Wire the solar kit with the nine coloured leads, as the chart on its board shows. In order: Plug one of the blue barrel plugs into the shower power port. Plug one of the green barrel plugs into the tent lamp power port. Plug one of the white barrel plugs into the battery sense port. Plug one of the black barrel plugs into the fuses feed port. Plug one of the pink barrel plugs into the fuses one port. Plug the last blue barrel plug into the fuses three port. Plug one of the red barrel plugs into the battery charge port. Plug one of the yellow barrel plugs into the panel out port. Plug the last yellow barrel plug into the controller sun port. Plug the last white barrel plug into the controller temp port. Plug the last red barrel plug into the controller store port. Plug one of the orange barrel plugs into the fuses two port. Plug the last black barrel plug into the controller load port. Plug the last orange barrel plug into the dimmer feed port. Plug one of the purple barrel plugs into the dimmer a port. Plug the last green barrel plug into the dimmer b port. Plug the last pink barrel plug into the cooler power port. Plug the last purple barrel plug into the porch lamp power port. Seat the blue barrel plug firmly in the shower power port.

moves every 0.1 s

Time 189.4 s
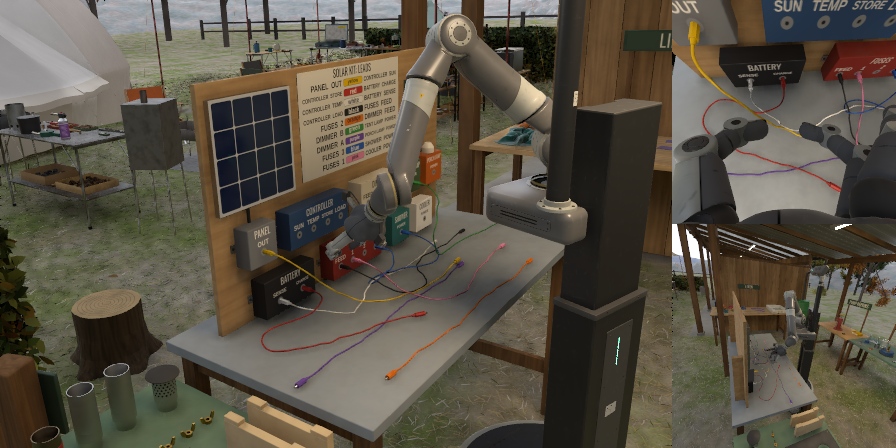C520 R495660644455575549572498569038t500468658i530624657m500529660r470624658e566525649

R536513535493505491500
R536512535494506491500
R536512535495506492500
R535512535495505493500e512496525
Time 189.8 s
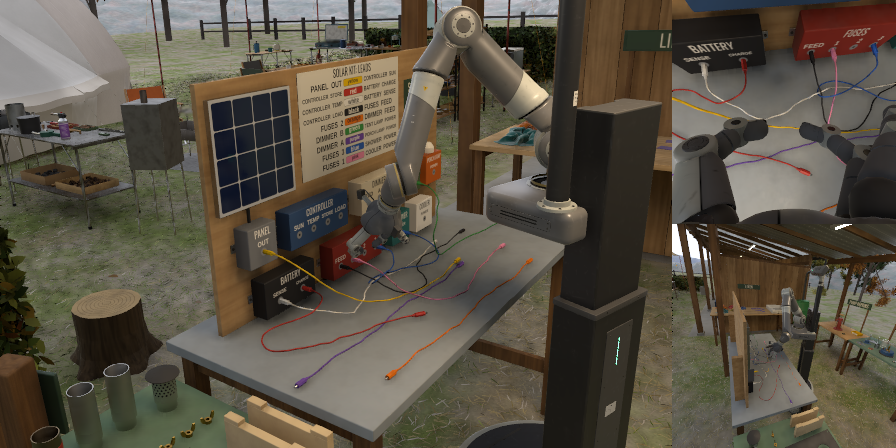C520 R513666661471585545578494563038t500468658i530624657m500529660r470624658e572521659

R536513534495505493500e511498525
R536513534496505493500e510498522
R535512534497506494500e509499520
R536512534497506495500
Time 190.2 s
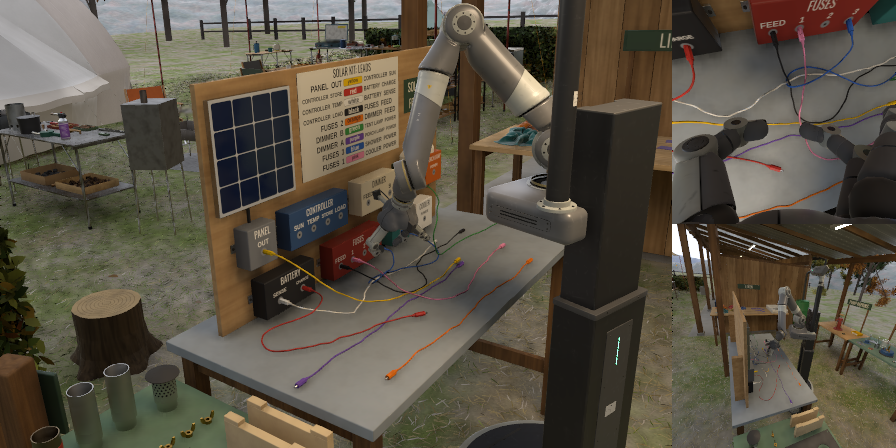C520 R529672677483590541582490557038t500468658i530624657m500529660r470624658e576520670

R536512535498505495500
R536513535498505496500
R536513534498505497500
R536513534499505498500e509505523
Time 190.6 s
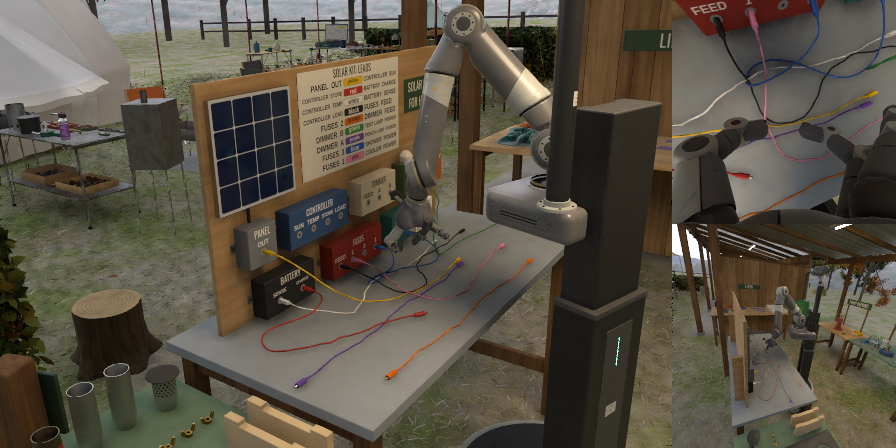C520 R543677690490592539585487552038t500468658i530624657m500529660r470624658e580521678

R537513533500505498500e509506525
R537512533500505499500
R536512534501505500500
R536513534501505500500
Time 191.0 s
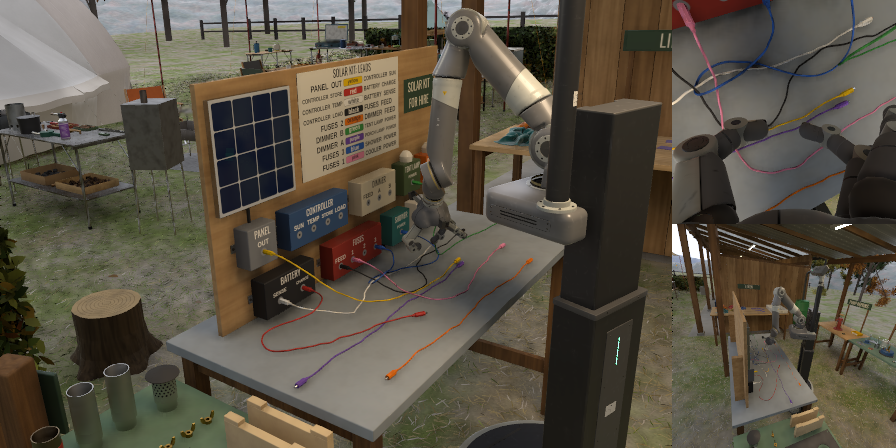C520 R560683706495592539588486545038t500468658i530624657m500529660r470624658e585524690

R537513533501505500500
R536513534501504501500e523512535
R536513533501504502500
R536513532502504502500
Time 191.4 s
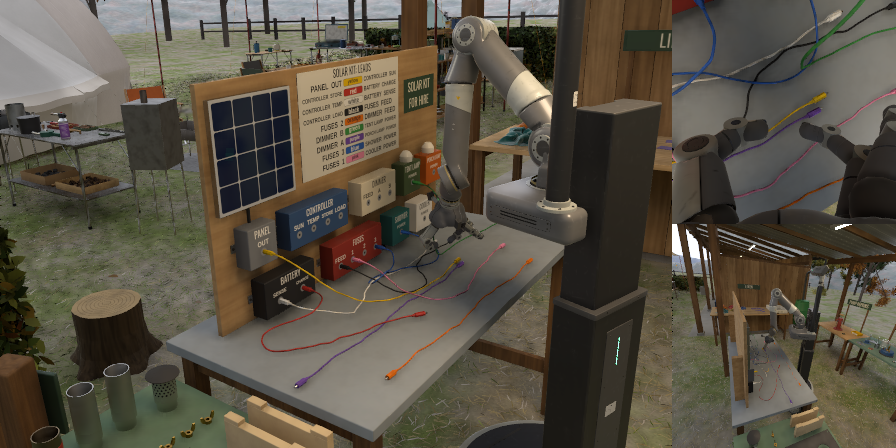C520 R575689721497592540591486539038t500468658i530624657m500529660r470624658e594529705

R533514530502503502500
R528515526501503502500
R524515522501503502500
R518515516
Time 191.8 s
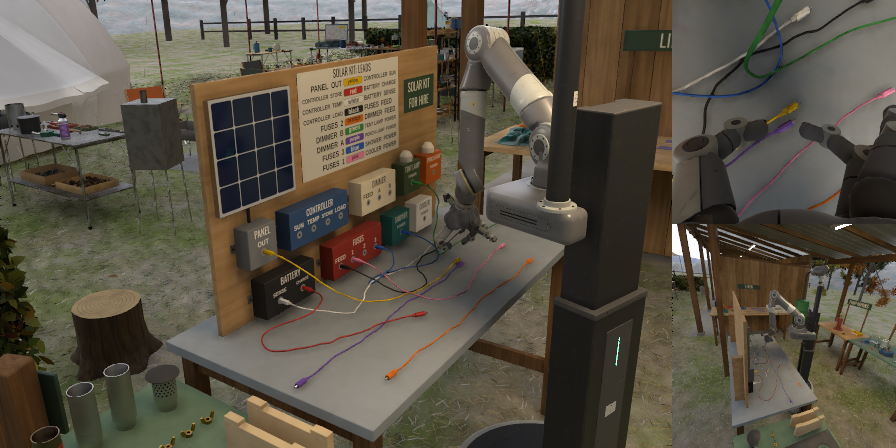C520 R590696735496591542593489534038t500468658i530624657m500529660r470624658e605536717

R513515511501501501500
R507513506
R502511502
R500506500
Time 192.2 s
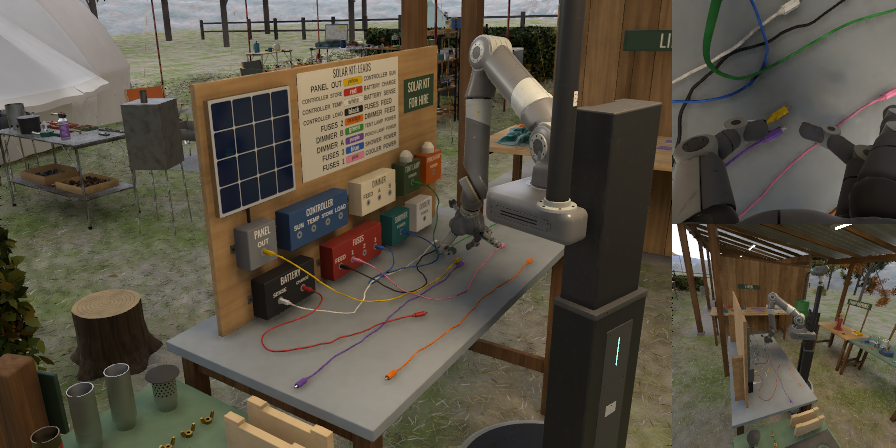C520 R594702738495590543594489533038t500468658i530624657m500529660r470624658e608543723

hold
hold
hold
hold
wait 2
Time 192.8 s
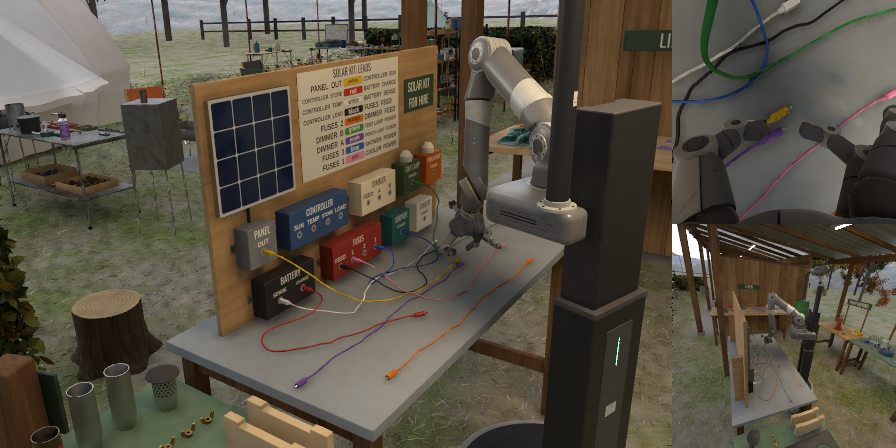C520 R594703738495590543594489533038t500468658i530624657m500529660r470624658e608543724

R499504501
R498509503
R498513504
R498515504
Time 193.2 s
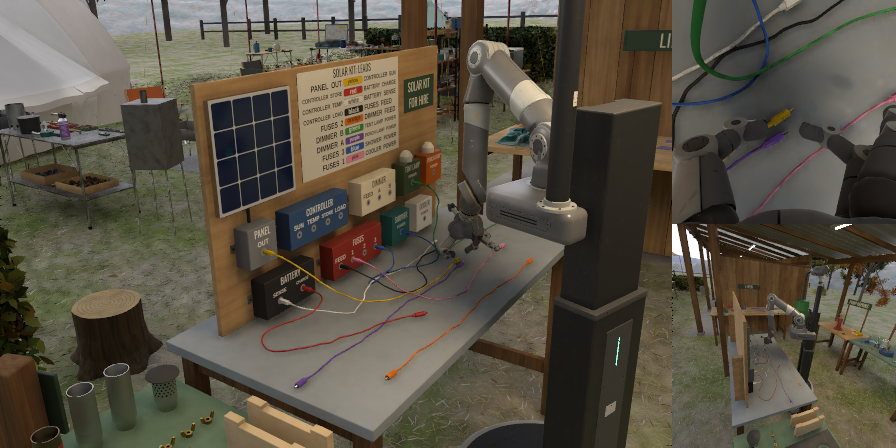C520 R593706739495590543594489533038t500468658i530624657m500529660r470624658e607547725

R498514503
R499512501
R500509500
R500506500
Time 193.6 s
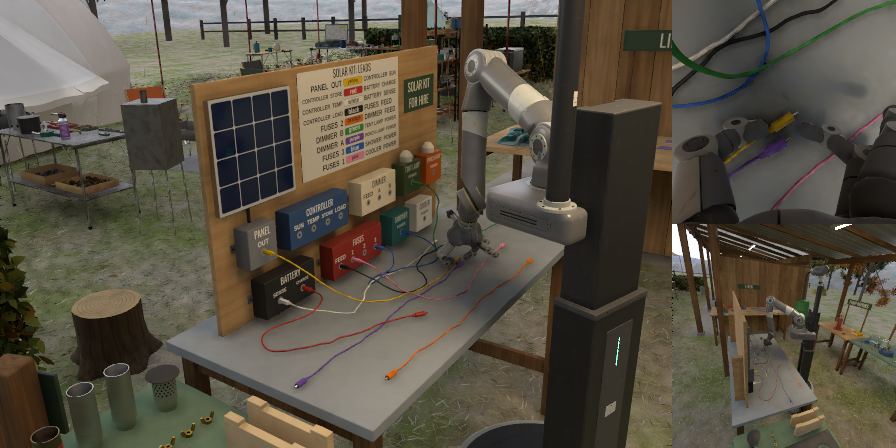C520 R593712740495590543594489533038t500468658i530624657m500529660r470624658e606553728

R500503500501500500500
hold
hold
Rt500503501m500496500
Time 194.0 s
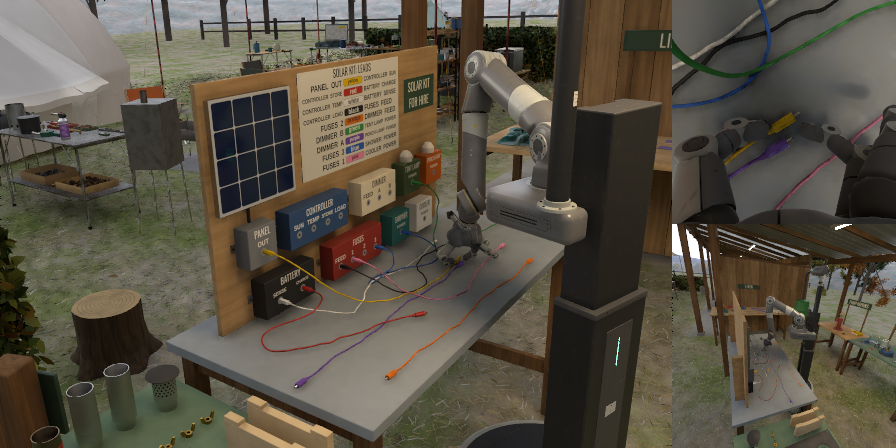C520 R592712740495590543594490533037t500469657i530624657m500529660r470624658e607553729

Rt500504501m500495500
Rm500495500
Rt500503501m500495500
Rt500503501m500495500
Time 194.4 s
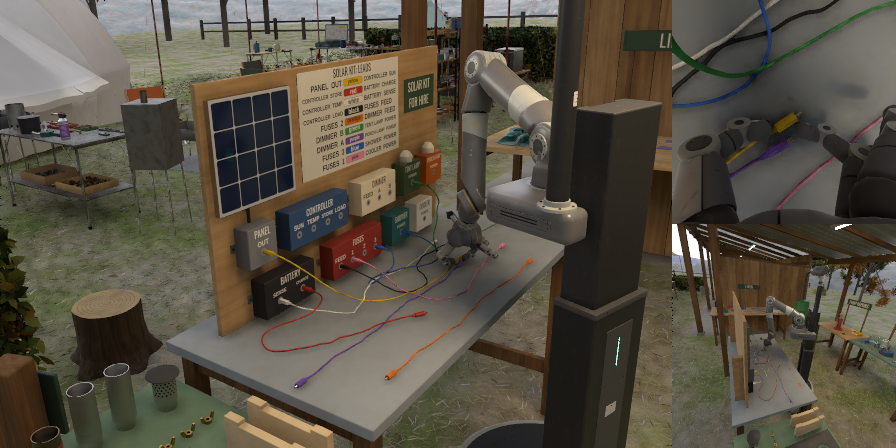C520 R592712740495590543594490533027t500472657i530624657m500523660r470624658e607553729

Rm500495500
Rt500503500m500495500
Rt500503500m500495500
Rt500504500m500495500
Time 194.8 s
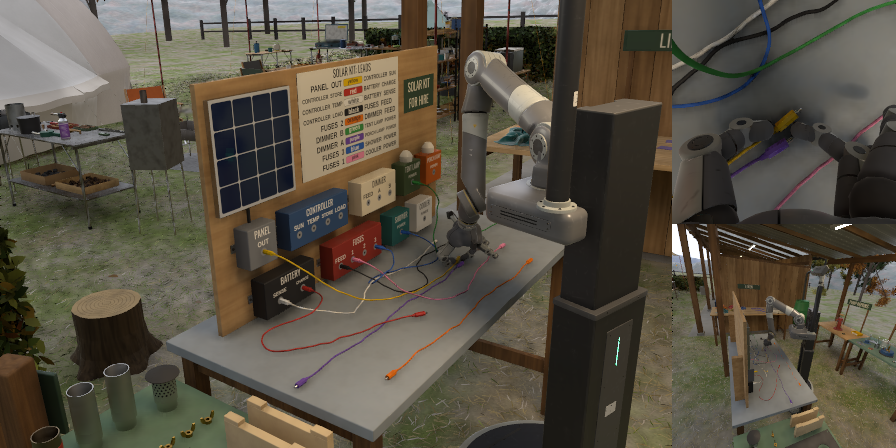C520 R592712740495590543594490533019t500475657i530624657m500518660r470624658e607554729

Rt500498501m500495500
Rm500495500
Rt500501500m500496498
Rt500508498i500495505m500489494r500498502
